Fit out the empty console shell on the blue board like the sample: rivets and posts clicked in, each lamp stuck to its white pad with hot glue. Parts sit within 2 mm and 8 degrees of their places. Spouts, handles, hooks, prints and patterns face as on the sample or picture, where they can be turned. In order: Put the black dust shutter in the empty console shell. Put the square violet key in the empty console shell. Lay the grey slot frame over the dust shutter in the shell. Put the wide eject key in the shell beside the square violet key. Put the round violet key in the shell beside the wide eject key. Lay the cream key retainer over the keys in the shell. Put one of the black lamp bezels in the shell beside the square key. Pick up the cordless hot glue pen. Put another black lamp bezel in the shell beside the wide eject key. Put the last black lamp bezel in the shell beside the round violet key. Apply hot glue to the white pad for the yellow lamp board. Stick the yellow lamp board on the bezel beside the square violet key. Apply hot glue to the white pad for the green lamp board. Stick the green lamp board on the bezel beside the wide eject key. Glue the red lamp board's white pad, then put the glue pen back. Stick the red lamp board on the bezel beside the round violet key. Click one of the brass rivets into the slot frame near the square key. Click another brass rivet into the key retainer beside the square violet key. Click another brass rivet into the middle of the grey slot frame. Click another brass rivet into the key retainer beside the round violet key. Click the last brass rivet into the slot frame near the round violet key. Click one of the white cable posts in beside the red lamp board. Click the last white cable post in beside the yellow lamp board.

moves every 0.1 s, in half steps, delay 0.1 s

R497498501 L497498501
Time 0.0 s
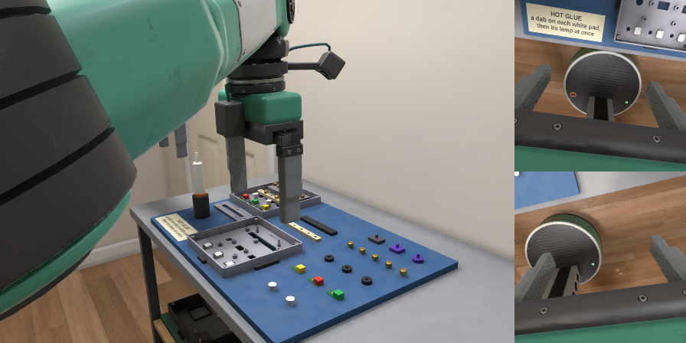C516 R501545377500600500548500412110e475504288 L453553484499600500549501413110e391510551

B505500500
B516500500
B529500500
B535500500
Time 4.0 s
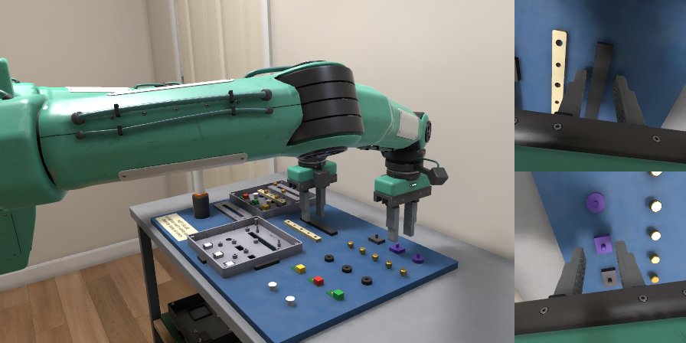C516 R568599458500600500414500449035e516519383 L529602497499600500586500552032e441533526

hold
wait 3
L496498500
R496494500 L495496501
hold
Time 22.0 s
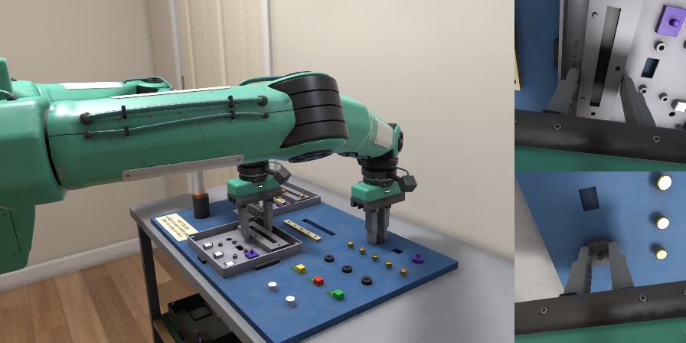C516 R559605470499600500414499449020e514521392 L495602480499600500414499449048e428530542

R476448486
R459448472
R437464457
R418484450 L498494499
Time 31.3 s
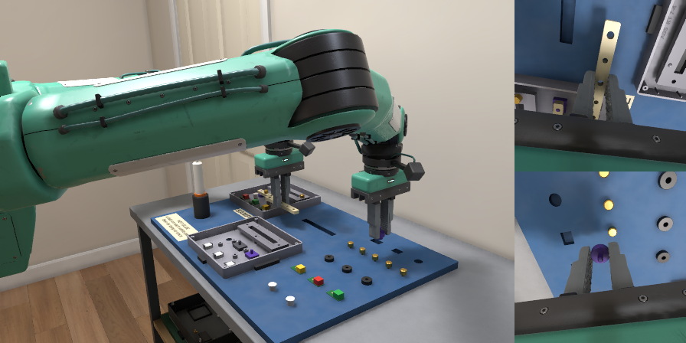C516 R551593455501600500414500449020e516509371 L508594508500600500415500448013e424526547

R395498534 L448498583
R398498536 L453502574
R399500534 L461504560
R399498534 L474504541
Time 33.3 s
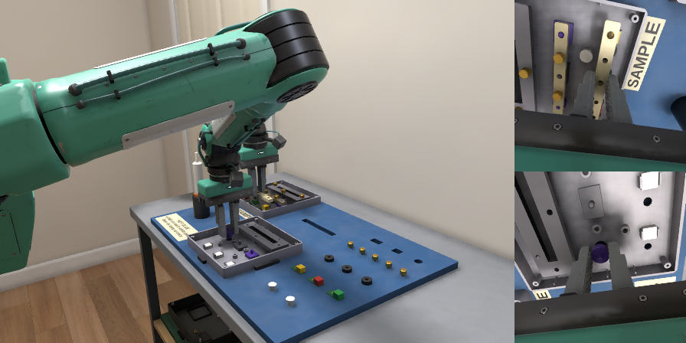C516 R479601480500600500414500449020e508503401 L496596527499600500415499448013e409527558

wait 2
L500498496
R502498497
hold
R499498497
hold
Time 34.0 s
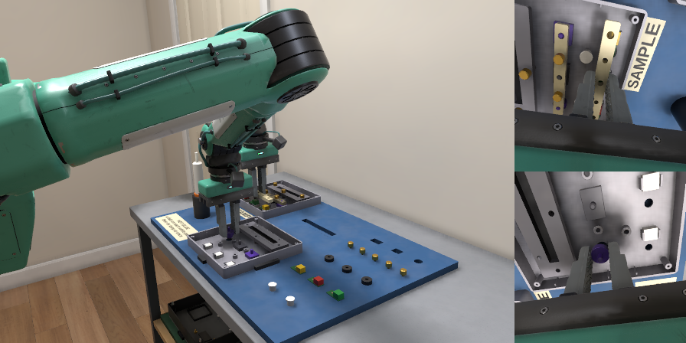C516 R479601479500600500414500449020e508503401 L496596527499600500415499448013e409527557

R497500498
R497504498500502500500
R498508496
R499510497
R499510497
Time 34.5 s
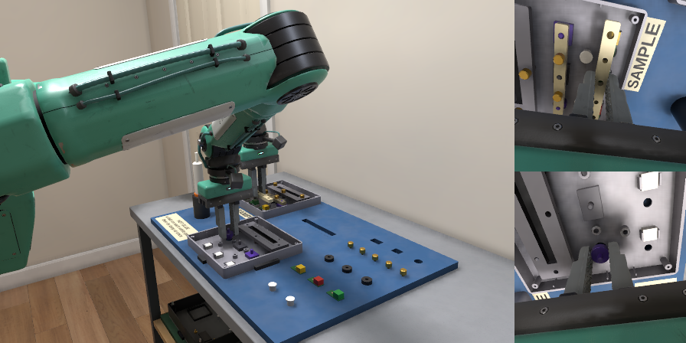C516 R479603479500600500414500449020e508504401 L496596527499600500415499448013e409527557

R498508499
R498506499
R499502497
hold
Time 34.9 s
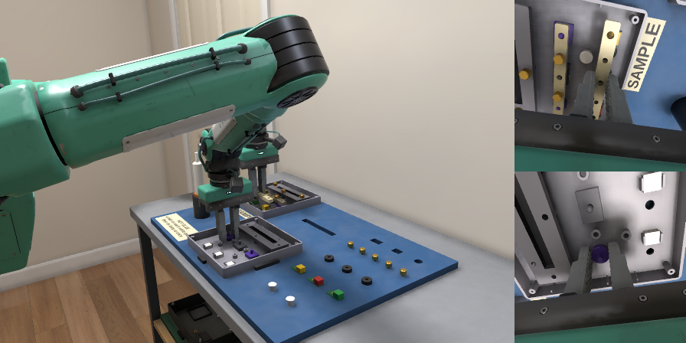C516 R479604479500600500414500449020e508505402 L496596527499600500415500448013e409527557

hold
R499500497500500500510
R499500497500500500505
hold
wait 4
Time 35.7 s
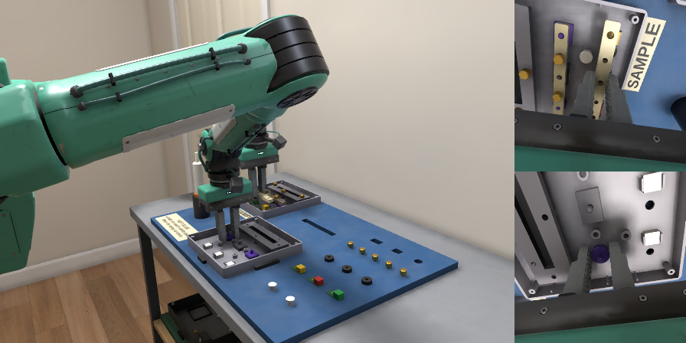C516 R479604479500600500414500449025e508505402 L496596527499600500415499448013e409527557

hold
R499490497500500500508
R501472498
R510454490500504500500 L499494495
R528444475500508500500 L498488492e504494498
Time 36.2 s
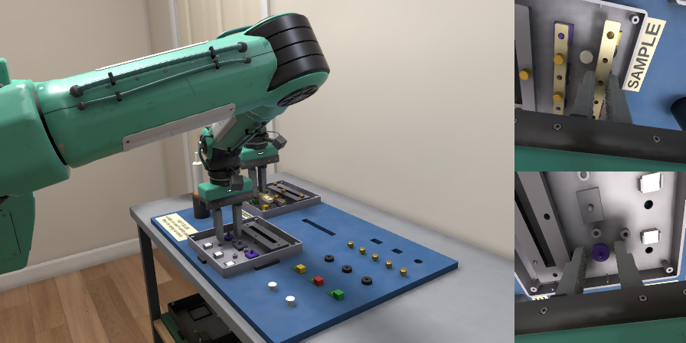C516 R479601479499600500414499450033e509502400 L496596527499600500415499448013e409527557

R552454458500514500500 L495486476e510490494
R571476444500520500500 L491490451e514494492
R582492434500522500500 L487496426e515500490
R585498433500522500500 L485498410e522502485
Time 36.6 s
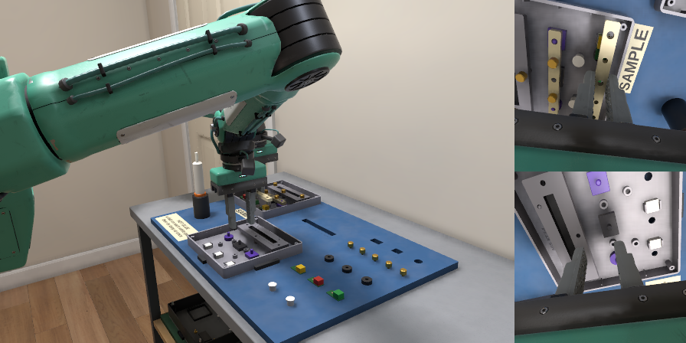C516 R492594470500600500408500460033e512499385 L495594520500600500415500448013e411525556

R584498435500522500500 L482496402e530498480
R585500433500524500500 L480500398
R585498433500524500500e508504433 L480498398
R584498435500522500500 L482498399
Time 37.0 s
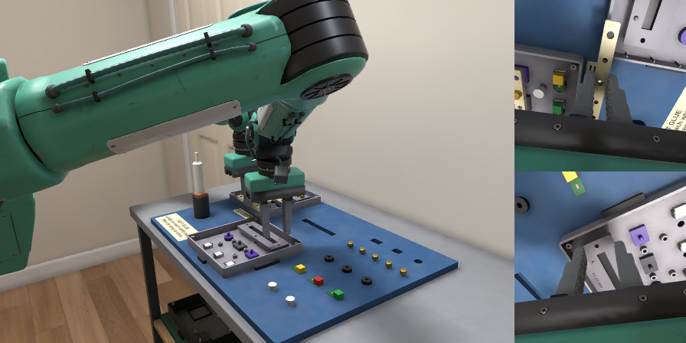C516 R510594456499600500403499476033e515499369 L492594500500600501415500448013e418525552

R584498435498522499500 L481498401
R584500435498522499500 L481500401497502501500
R584498438501524498500 L483502409
R583500437501524498500 L484508424
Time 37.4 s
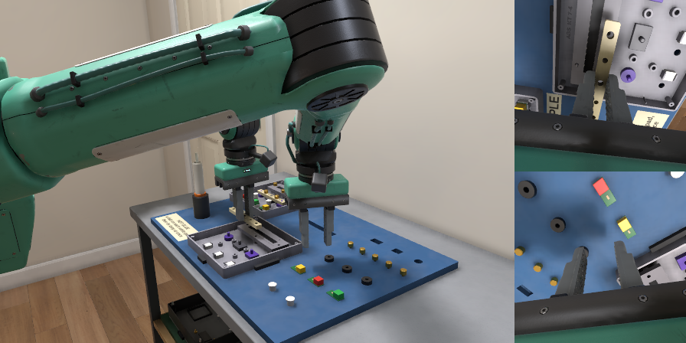C516 R529594443499600500400499493033e515501356 L488594479499600500414499449013e426526545

R573510441498520499500e501516470 L488514445
R558526455498516499500e502518485 L493518468
R537534473500510500500e504520498 L495516488
R516534488e504520505
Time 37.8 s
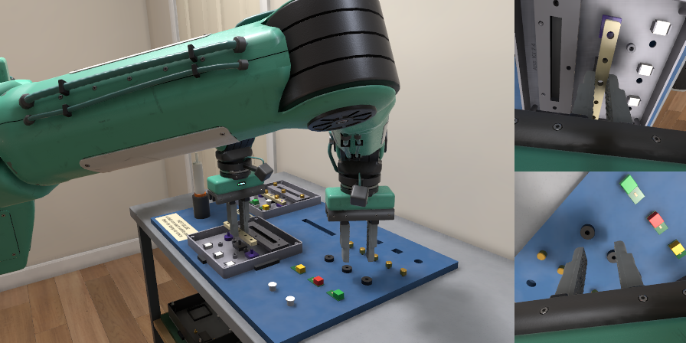C516 R544598431499600500400499507033e515504350 L486598468499600500414499449013e430529541

R504522498e504516509
Re503512506
hold
hold
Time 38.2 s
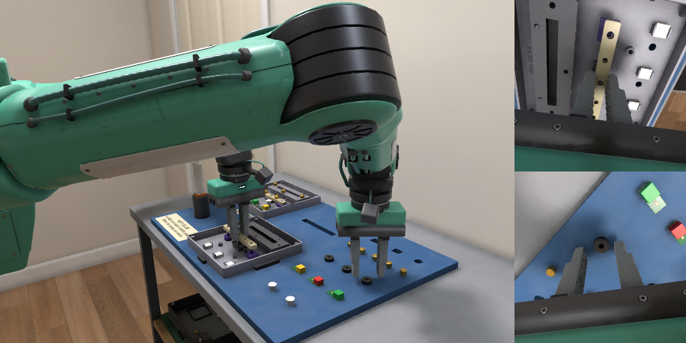C516 R545602430499600500400499507033e516506350 L486598468499600500414499449013e430529541

hold
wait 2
R494498503 L496498502
hold
R496496502
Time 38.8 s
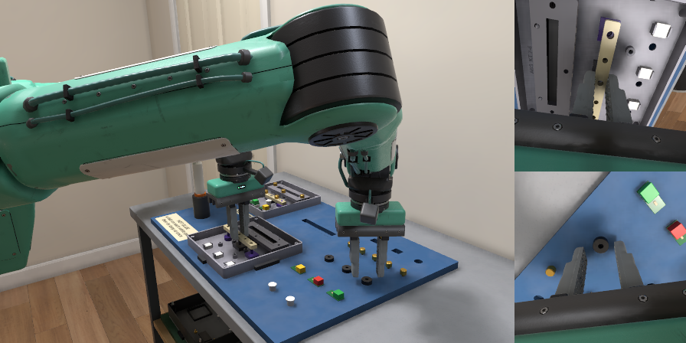C516 R544602431499600500400499507033e516506351 L486598468499600500414499449013e430529541

hold
hold
hold
R498502499499502497500 L497502501
R498508499 L497504501501498498500
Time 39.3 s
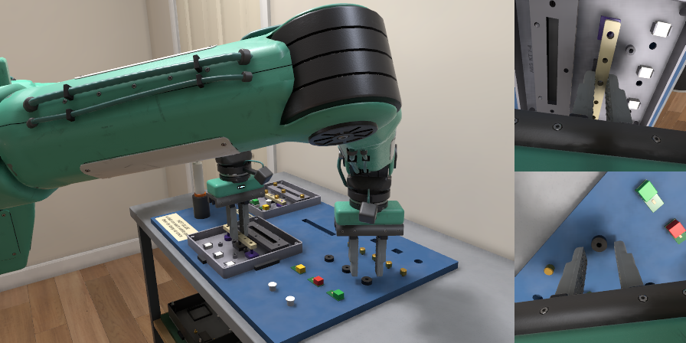C516 R545602431499600500400499507033e516506351 L486598469499600500414499449013e430529541

R497510501 L497504501
R497510501 L498504499
R498508499 L498506499
R498506499 L498508499
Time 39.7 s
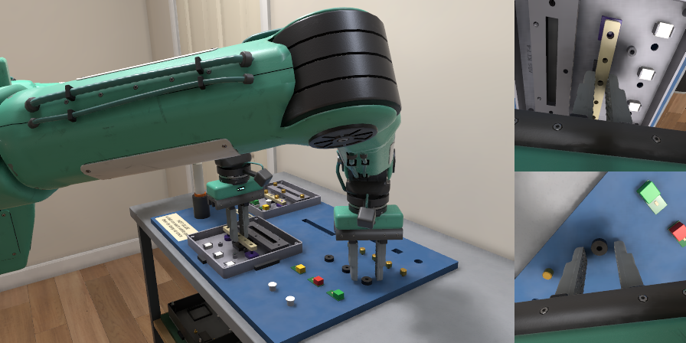C516 R544604431500600500400500508033e516507351 L486599469500600500415500448013e430530541

L497508501
R497500501 L497508501
L497506501
L498506499
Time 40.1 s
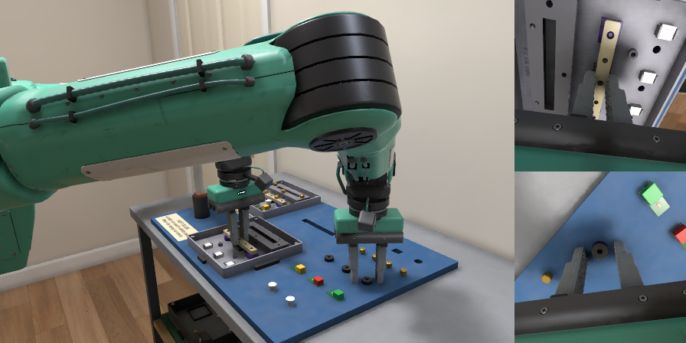C516 R545605431500600500400500508033e516508351 L486602469500600500415500448013e430531541

hold
hold
R497498501500500500467
hold
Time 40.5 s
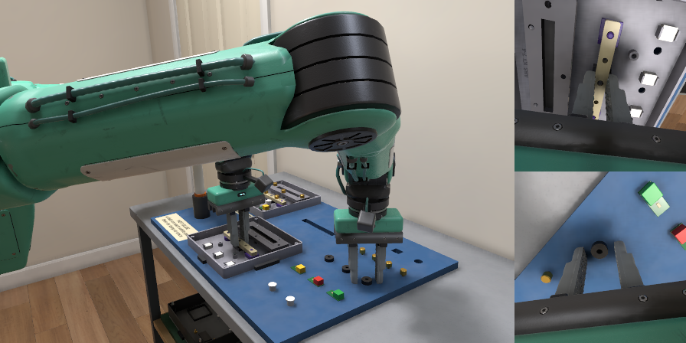C516 R544605431500600500400500508033e516508351 L486602468500600500415500448013e430531540

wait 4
L497498501
hold
hold
hold
L498498499500500500510
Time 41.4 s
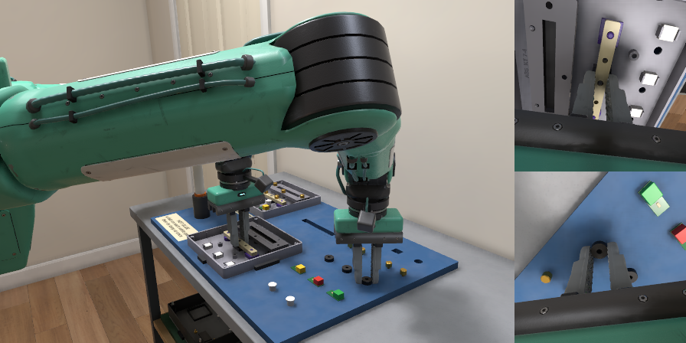C516 R544605431500600500400500508018e516508351 L486602468500600500415500448013e430531541

L498498499500500500505
hold
hold
R497494501 L497494501
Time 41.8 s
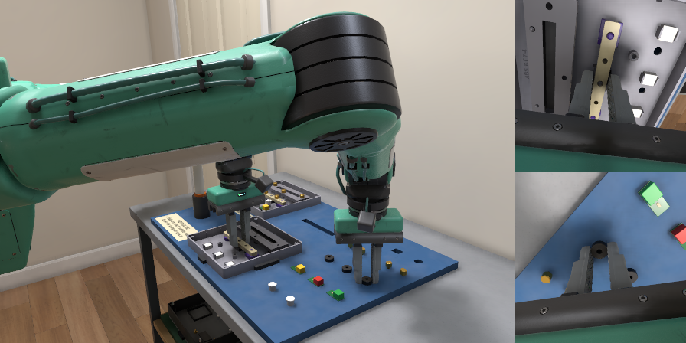C516 R544605431500600500400500508018e516508351 L486602468500600500415500448018e430531540

R497478501 L496478502
R491462504 L496458502501500498520
R471448511 L497428501
R446446517 L497406501
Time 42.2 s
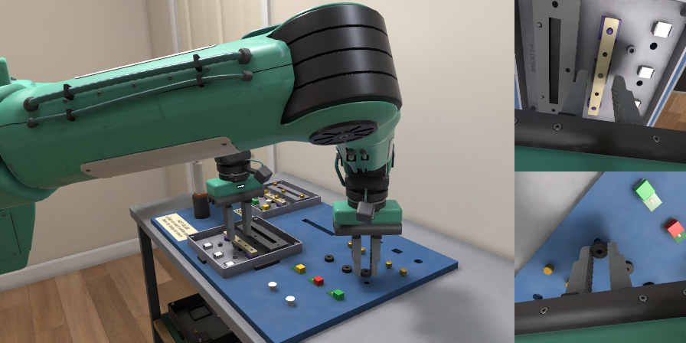C516 R542599432500600500400500508018e515504350 L486593468500600501415500448038e430527541

R423464525 L499394502e500446500
R406486531 L496392502e498442499
R398496536 L497392505e492440502
R396500537e499492534 L489402515
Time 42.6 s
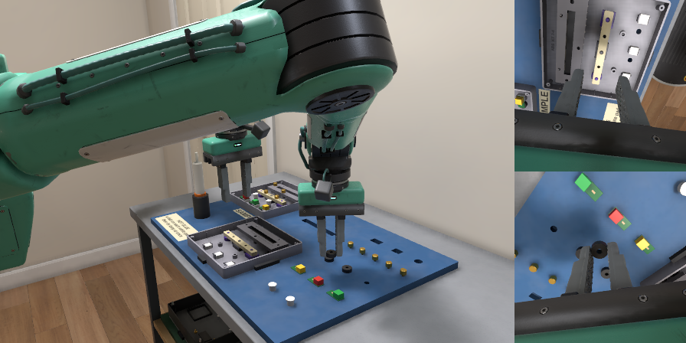C516 R524594438500600500400501508018e515500353 L486571469500600501415501448038e428514542

R398494536e499484546 L478422538500496500500
R397496535500498500500e499484550 L463450564500494500500
R396500537e499490555 L451478585500492500500
R397500538e496492563 L448492595500492500500
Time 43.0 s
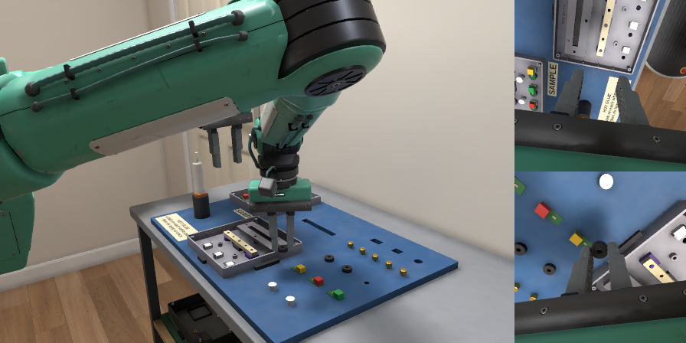C516 R502594445501600500400501507018e514496363 L480559481501600500417501445038e418508550

R398500536e495494564 L447500596499492502500
R405506533e495500564 L445500595499494502500
R423522525e497508558 L445498595502494501500
R446536517e499520550 L447498592502492501500
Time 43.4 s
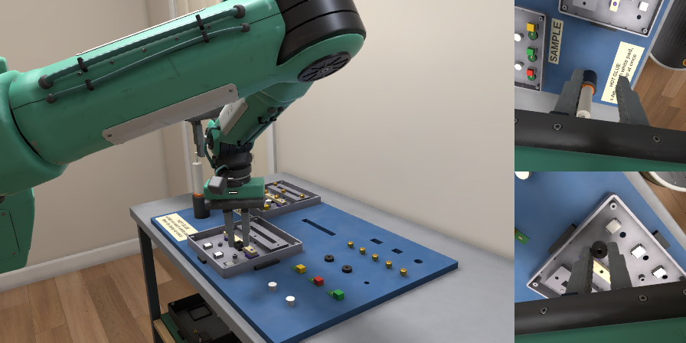C516 R483596452500600500400500507018e513495377 L468559502500600500420500441038e398510562

R471536506e502522529 L455500583
R488528500e503520515 L463502569500496500500
R497514498e502510504 L472506544500496500500
L483506525502496501500
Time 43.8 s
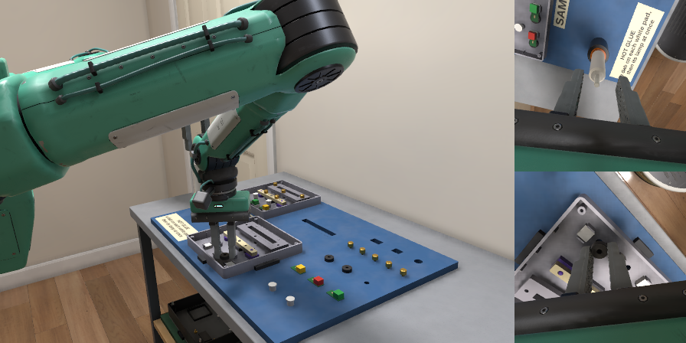C516 R479602454500600500400500507018e513498381 L460560517500600499422500437038e383513568

R501498498 L492504509
hold
hold
hold
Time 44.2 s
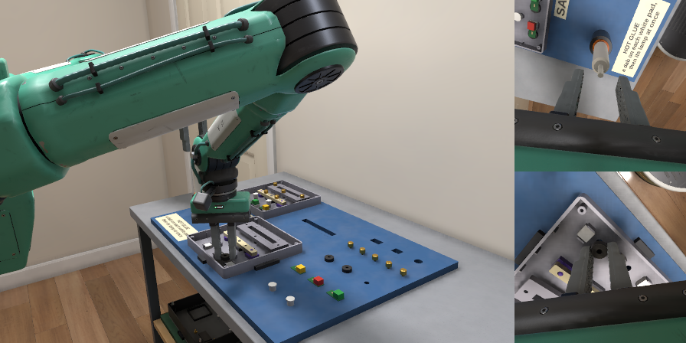C516 R479602454500600500400500507018e513498381 L459561518500600500422500437038e382513568

hold
hold
R500500496 L500498496
hold
R500500496 L500498496
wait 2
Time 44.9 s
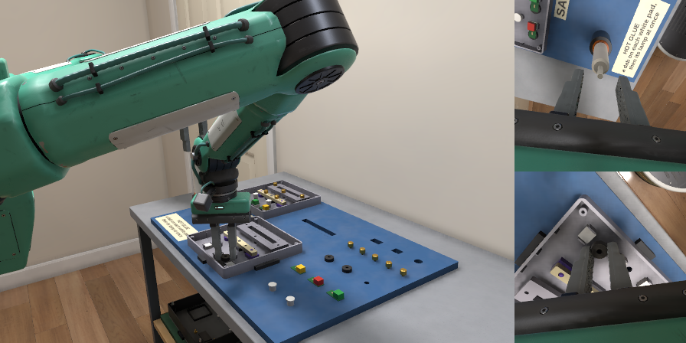C516 R479602453500600500400500507018e513498381 L460561518500600500422500437038e382513568

hold
R499500497
R498504496
R497508498502500501500
R497510498
hold
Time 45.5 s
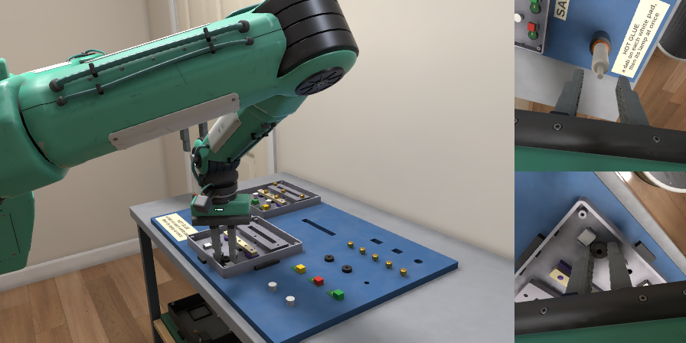C516 R479604453500600500400500507018e513499381 L460561518500600500422500437038e382513568

R499502497
hold
hold
R499500497500500500510
R499500497500500500505
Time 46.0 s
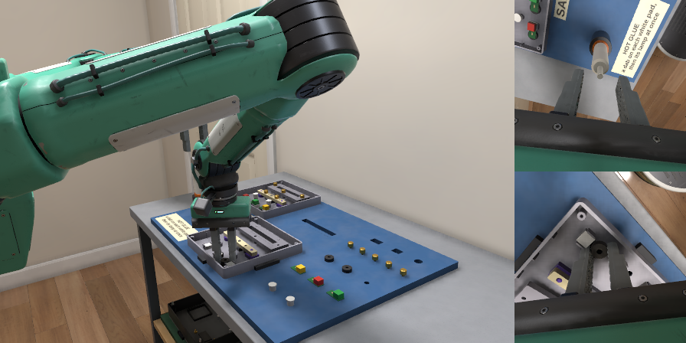C516 R479604453500600500400500507021e513500381 L460561518500600500422500437038e382513568

hold
hold
R498494499 L499500497
R501478498 L499512497
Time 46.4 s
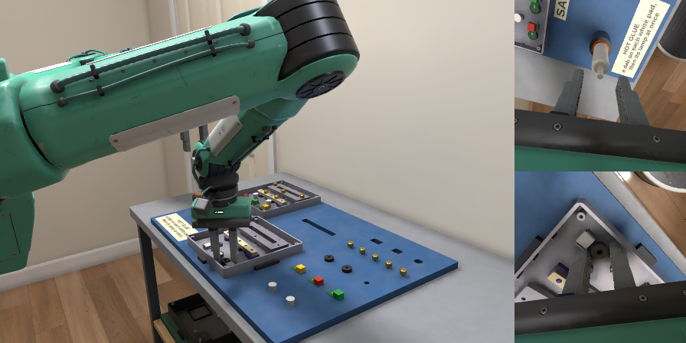C516 R479604453499600500400499507023e513500381 L460561518500600500422500437038e382513568

R508462498500498500500 L499528497
R530450492500490500500 L498542499498500499500
R555452485500482500510 L499550497
R581470480500476500500 L499550497
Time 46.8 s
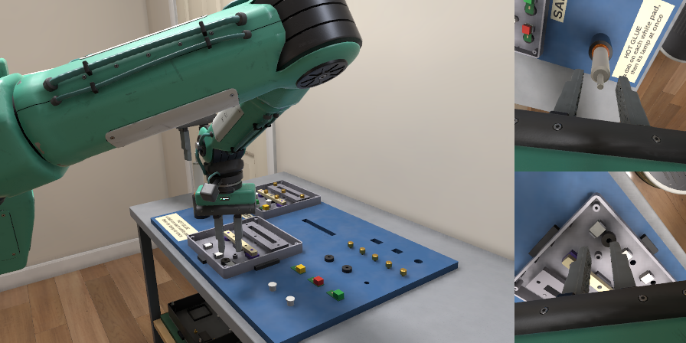C516 R485595452500600500400500500024e513496374 L460569518500600499422500437038e382517569

R596490477500472500500e508508447 L499546497
R605498475500470500500e507514451 L498534499
R605498475500468500500e506518462 L498522499
R602500475498468499500 L498508499
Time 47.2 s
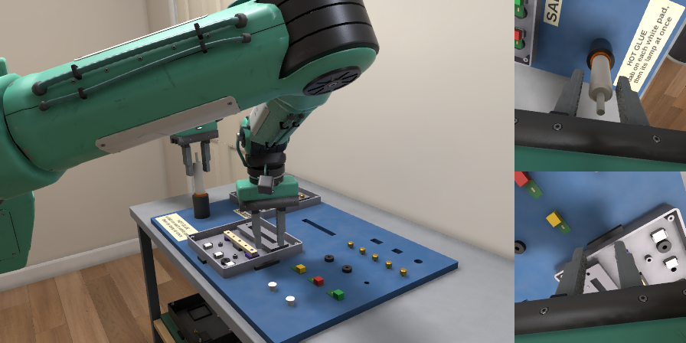C516 R507594447499600500402499479033e515498363 L460577518500600500422500437038e382521569

R604500476498468499500 L499502497
R602500475500468500500
R599504476501470498500
R583516481501474498500 L498498499
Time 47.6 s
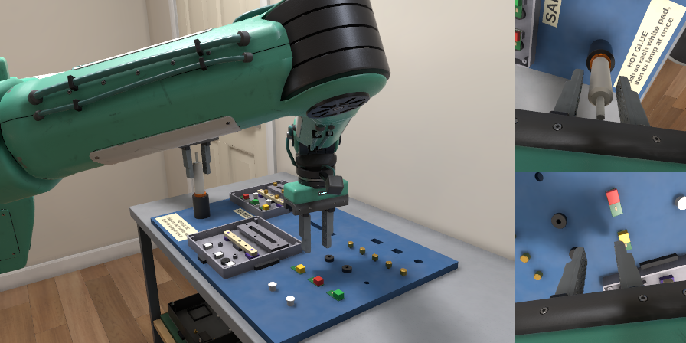C516 R529595442499600500410499457033e516503357 L460578518500600500422500437038e382521569

R561528487500480500500
R535532492
R512528495499496497500
R500514500
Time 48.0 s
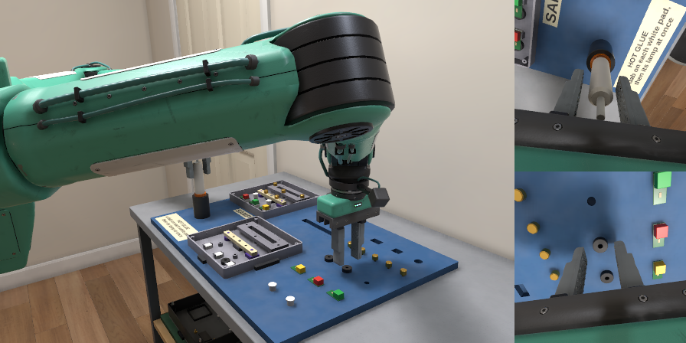C516 R538601440499600499414499449033e517508357 L460578518500600500422500437038e382521569

hold
hold
L498498499500500500462
hold
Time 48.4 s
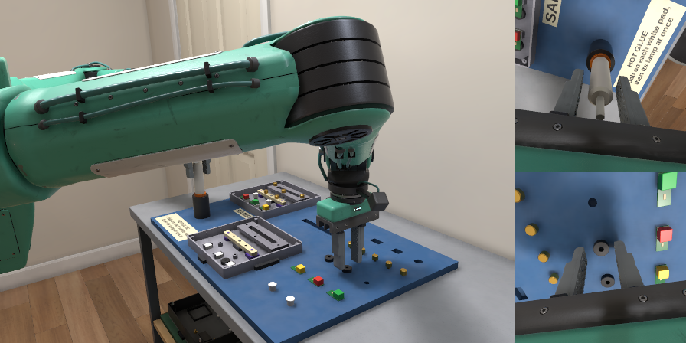C516 R538602441500600499414500449033e517508358 L460578518500600500422500437024e382521569

hold
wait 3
R497506498502500501500
R497514498
R498516499
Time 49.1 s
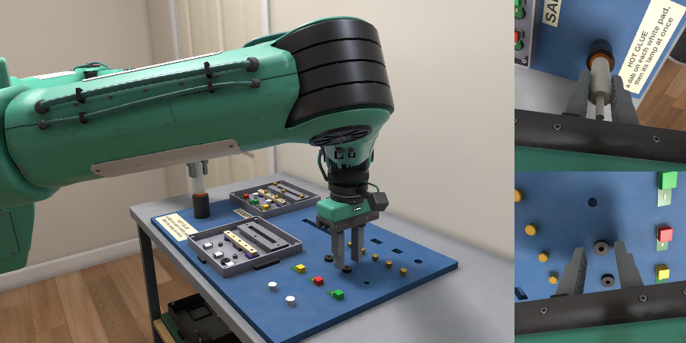C516 R538603441499600500414499449033e517509357 L460578518500600499422500437023e382521569

R500512500e501506510
R498506499e500502507
Re500500504
hold
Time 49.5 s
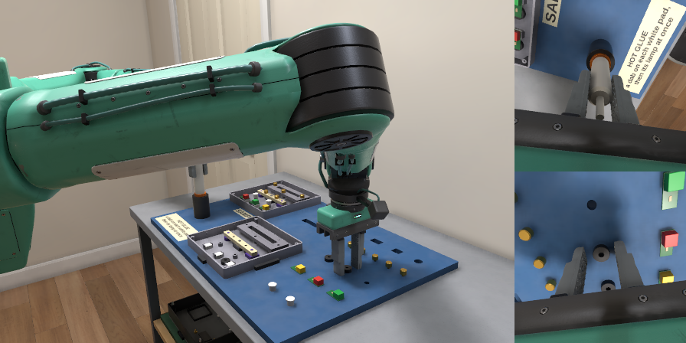C516 R538605441499600500414500449033e517509358 L460578518500600500422500437023e382521569

R498498499500500500467
hold
hold
hold
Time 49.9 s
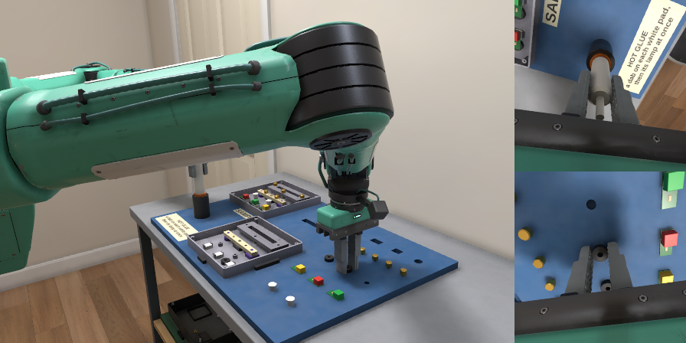C516 R538605441499600500414499449018e517509358 L460578518500600500422500437023e382521569

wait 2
R498482499
R493464500
R475448507
R453446514
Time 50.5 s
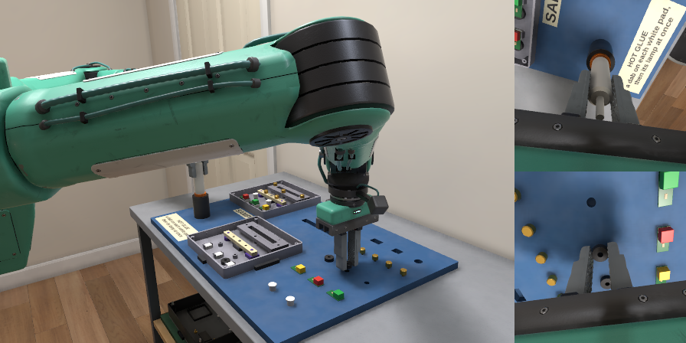C516 R537600441500600500414500449018e516506357 L460578518500600500422500437023e382521569

R426460524
R406482531500500500500
R399496534e497480537
R398498533
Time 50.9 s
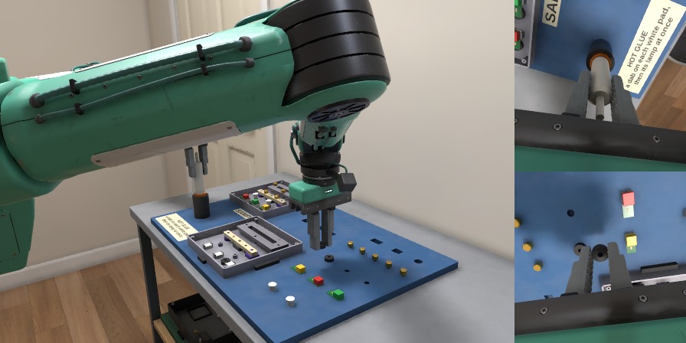C516 R521594447500600500414500449018e515501361 L460578518500600500422500437023e382521569

R398498533
R398498533
R398500533
R400500533
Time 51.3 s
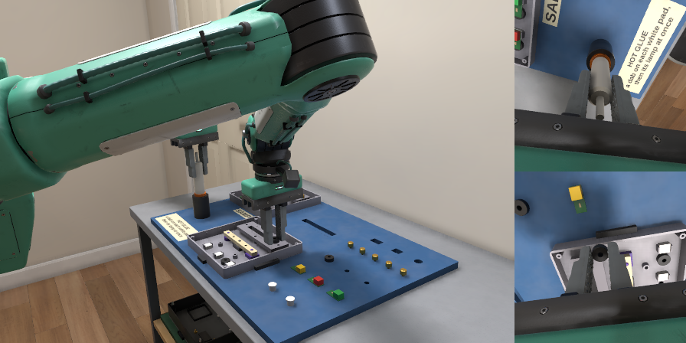C516 R499594454500600500414500449018e514498372 L460578518500600500422500437023e382521569

R400500533e489494567
R403504532e485492570
R421520526
R442534517
